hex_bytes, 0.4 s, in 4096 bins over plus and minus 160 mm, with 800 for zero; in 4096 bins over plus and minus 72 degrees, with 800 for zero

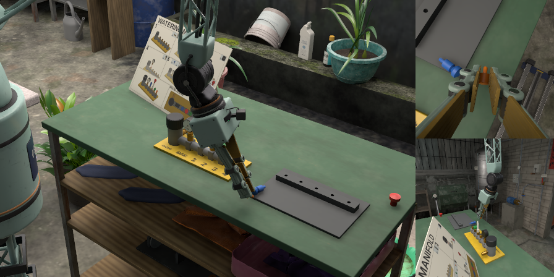R 105 910 1252, 41 90 -17, -34 -2 -94, 16. Base. Camera 976, 0 52 86, 100 -1 0

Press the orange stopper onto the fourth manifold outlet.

7906C86F37F06F396BFFE800800800
